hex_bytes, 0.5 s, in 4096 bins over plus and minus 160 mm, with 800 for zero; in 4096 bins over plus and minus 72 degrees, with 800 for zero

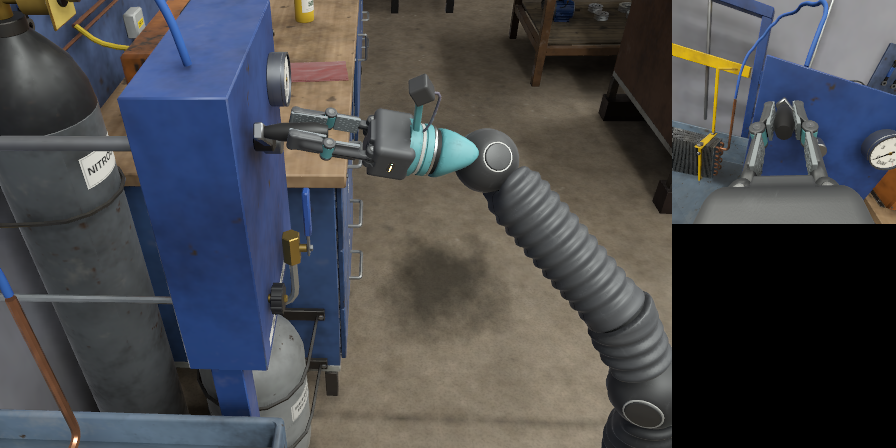R -51 354 641, -97 -23 -2, 5 -32 95, 22. Camera 1711, -2 61 79, 100 3 0

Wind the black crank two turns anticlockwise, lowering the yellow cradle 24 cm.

7DB8117EA81780683C8F3
